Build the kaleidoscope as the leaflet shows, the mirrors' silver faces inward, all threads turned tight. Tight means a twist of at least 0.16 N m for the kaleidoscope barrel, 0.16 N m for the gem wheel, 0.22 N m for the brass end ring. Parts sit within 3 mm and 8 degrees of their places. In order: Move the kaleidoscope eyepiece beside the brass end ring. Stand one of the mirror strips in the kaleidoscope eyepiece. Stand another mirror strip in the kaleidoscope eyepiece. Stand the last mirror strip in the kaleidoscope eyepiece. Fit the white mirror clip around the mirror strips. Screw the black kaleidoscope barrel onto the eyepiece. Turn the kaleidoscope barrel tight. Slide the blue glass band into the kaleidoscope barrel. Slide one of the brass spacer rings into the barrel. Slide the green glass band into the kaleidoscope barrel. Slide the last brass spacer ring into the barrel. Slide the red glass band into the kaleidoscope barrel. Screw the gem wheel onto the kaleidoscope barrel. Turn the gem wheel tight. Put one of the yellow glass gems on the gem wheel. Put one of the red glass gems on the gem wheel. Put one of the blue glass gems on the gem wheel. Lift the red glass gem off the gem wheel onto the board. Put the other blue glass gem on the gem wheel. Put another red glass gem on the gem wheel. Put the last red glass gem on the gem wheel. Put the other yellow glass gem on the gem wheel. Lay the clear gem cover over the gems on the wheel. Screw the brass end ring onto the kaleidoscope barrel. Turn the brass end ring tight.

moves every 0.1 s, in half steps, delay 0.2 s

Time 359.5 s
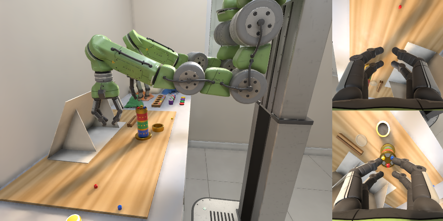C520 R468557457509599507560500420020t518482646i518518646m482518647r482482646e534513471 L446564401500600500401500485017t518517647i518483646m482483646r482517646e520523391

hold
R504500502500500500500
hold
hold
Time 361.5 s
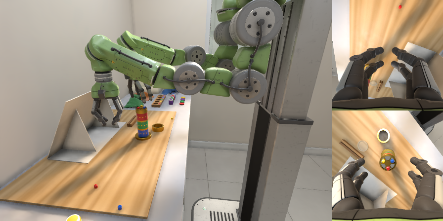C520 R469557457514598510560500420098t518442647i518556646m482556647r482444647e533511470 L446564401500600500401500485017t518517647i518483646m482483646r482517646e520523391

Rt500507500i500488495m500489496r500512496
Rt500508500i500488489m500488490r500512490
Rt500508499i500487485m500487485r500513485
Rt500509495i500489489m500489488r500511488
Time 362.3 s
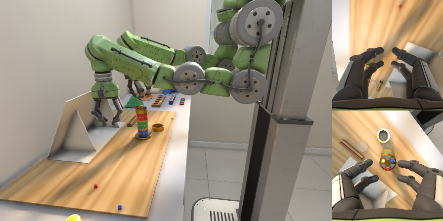C520 R469557457514598510560500420046t518463638i518525631m482526631r482474631e533511470 L446564401500600500401500485017t518517647i518483646m482483646r482517646e520523391

Rt500508497i500495500m500495500r500504500
Rt500508499
Ri500498500
Rt500505500
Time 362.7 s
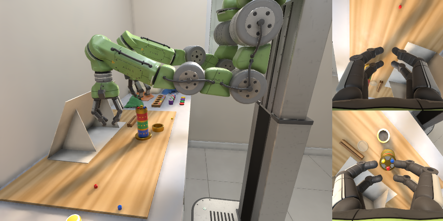C520 R469557457514598510560500420027t518475631i518519631m482519631r482481631e533511470 L446564401500600500401500485017t518517647i518483646m482483646r482517646e520523391

Rt500502500
Rt500502498i500496498m500497498r500504498
Rt500502500i500499500m500500499r500501500
Rt500502500i500501500m500501500
Ri500502501
Rr500499500
hold
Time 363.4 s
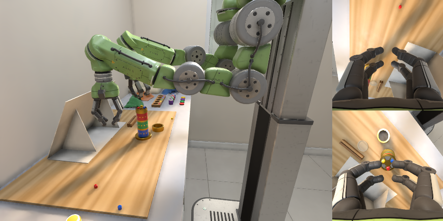C520 R469557457514598510560500420020t518482630i518518631m482518630r482482630e533511470 L446564401500600500401500485017t518517647i518483646m482483646r482517646e520523391

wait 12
R503502501
R503504501
R503506501
R503508501
R503508501
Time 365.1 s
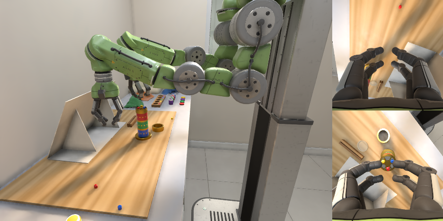C520 R469558457514598511560500420020t518482630i518518631m482518630r482482630e533512470 L446564401500600500401500485017t518517647i518483646m482483646r482517646e520523391

R503508501
R503508501
R503508501
R503508501
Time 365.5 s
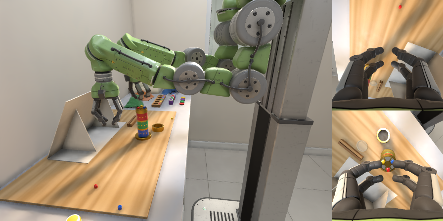C520 R469560457514598511560500420020t518482630i518518631m482518630r482482630e533514470 L446564401500600500401500485017t518517647i518483646m482483646r482517646e520523391

R503508501
R503506501
R503506501
R503508501
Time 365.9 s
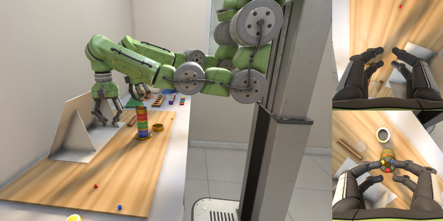C520 R469562457514598510560500420020t518482630i518518631m482518630r482482630e533515470 L446564401500600500401500485017t518517647i518483646m482483646r482517646e520523391

R503506501
R503504501
hold
hold
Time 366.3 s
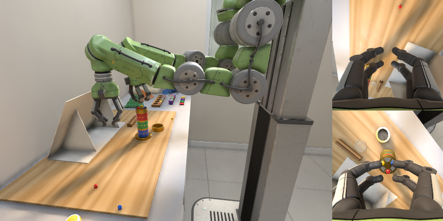C520 R469563457514598511560500420020t518482630i518518631m482518630r482482630e533517470 L446564401500600500401500485017t518517647i518483646m482483646r482517646e520523391

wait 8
R503510501500494500500
R502522503500492500500
R502524503500492500500
R501518502
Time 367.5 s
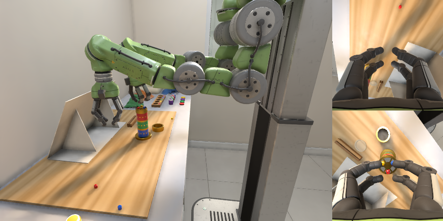C520 R469565457514598511562500421020t518482630i518518631m482518630r482482630e533519470 L446564401500600500401500485017t518517647i518483646m482483646r482517646e520523391

R503514501
R503512501
R503510501500498500500
R503508501
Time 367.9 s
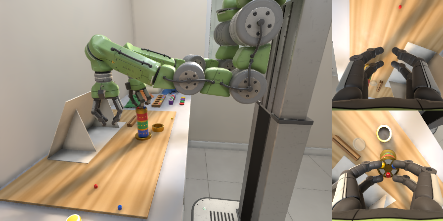C520 R469569457514598511564500423020t518482630i518518631m482518630r482482630e534522470 L446564401500600500401500485017t518517647i518483646m482483646r482517646e520523391

R503504501
hold
hold
hold
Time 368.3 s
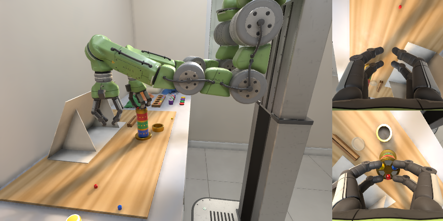C520 R469571457514598511565500424020t518482630i518518631m482518630r482482630e534523470 L446564401500600500401500485017t518517647i518483646m482483646r482517646e520523391

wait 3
Rt500505500i500495500m500495500r500505500
hold
Rt500504500i500495500m500495500
Rt500503500i500495500m500495500r500505500
Rt500503500i500495500m500495500r500505500
Rt500503500i500495500m500495500r500505500
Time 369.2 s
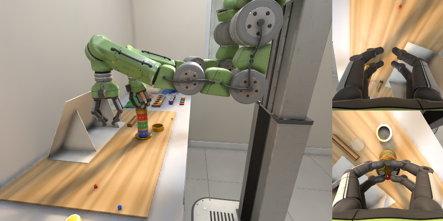C520 R469571457514598511565500424009t518487630i518512631m482512630r482488630e534523470 L446564401500600500401500485017t518517647i518483646m482483646r482517646e520523391

Rt500504500i500495500m500501500r500499500
Rt500504500i500495500m500500499r500499499
Rt500504500
Rt500504500
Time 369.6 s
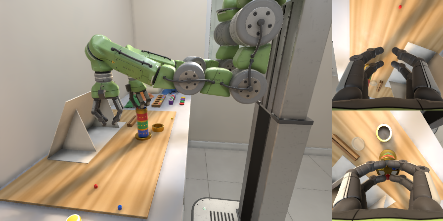C520 R469571457514598511565500424000t518492631i518506631m482511631r482489630e534523470 L446564401500600500401500485017t518517647i518483646m482483646r482517646e520523391

Rt500500499i500497498m500497499r500503499
Rt500500498i500496497
Rt500501498i500495497m500496499r500504499
Ri500496498
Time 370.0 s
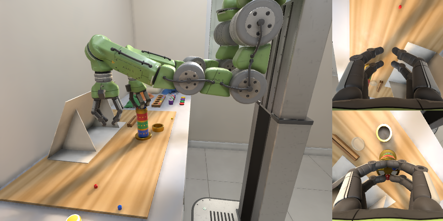C520 R469571457514598511565500424000t518492630i518505631m482511630r482489630e534523470 L446564401500600500401500485017t518517647i518483646m482483646r482517646e520523391

hold
hold
R503492501
R503486501
R501482502m500496498
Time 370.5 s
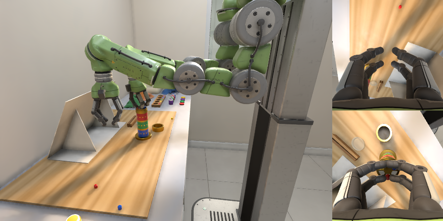C520 R469570457514598511565500424000t518492630i518505630m482511631r482489631e534523470 L446564401500600500401500485017t518517647i518483646m482483646r482517646e520523391

R501484502
R503490501i500497498
hold
hold
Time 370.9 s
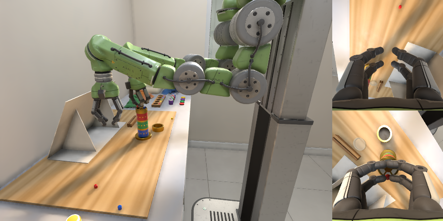C520 R468567458514598511565500424000t518492630i518505630m482511631r482489631e533521470 L446564401500600500401500485017t518517647i518483646m482483646r482517646e520523391

R503498501t500501499
hold
Ri500498498
hold
Ri500498499
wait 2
R503484501
R497472499499498503500
R479478492499488513500
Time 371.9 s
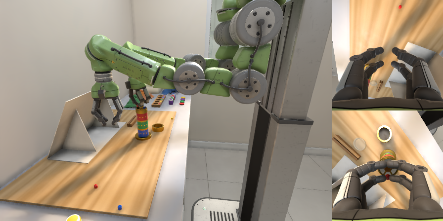C520 R469566457514598511565500424000t518492630i518505630m482511631r482489631e533519470 L446564401500600500401500485017t518517647i518483646m482483646r482517646e520523391

R459494483497476525500e497532492 Le497498499
R439504474499464536500
R426510469504452545500
R424520462510442550500
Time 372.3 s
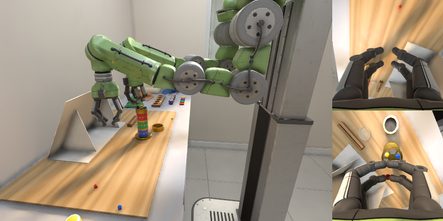C520 R459564454496599511576511435000t518492630i518505630m482511631r482489631e533525468 L446564401500600500401500485017t518517647i518483646m482483646r482517646e520523391

R432534460520436551500
R443550458535432551500
R457564458547432548500e561572495
R476578461559434541500
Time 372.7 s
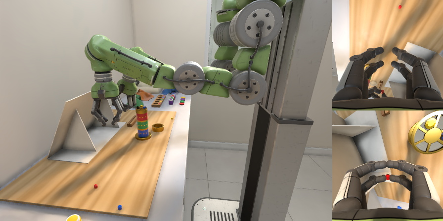C520 R442572445456589514586546479000t518492630i518505630m482511631r482489631e536545465 L446564401500600500401500485017t518517647i518483646m482483646r482517646e520523391

R490588466569440535500
R505592471578448527500
R517590475585454520500
R526576477590464512500
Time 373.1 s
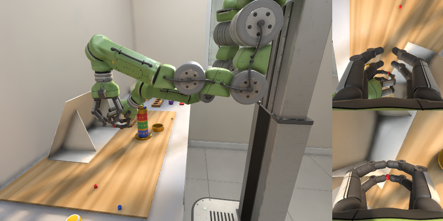C520 R438589438429565527569559543000t518492630i518505630m482511631r482489631e548556463 L446564401500600500401500485017t518517647i518483646m482483646r482517646e520523391

R532558480591474506500
R530534484579484502500
R526516488564492500500
R517510494542498499500
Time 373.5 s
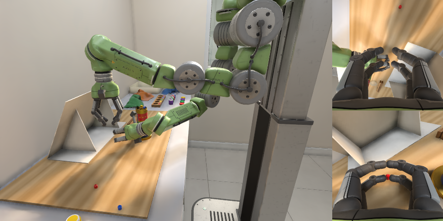C520 R443601434419538545554518582000t518492630i518505630m482511631r482489631e550558457 L446564401500600500401500485017t518517647i518483646m482483646r482517646e520523391

R511516498521500499500
R506516501506500499500
R504512502
R501506502500500500500
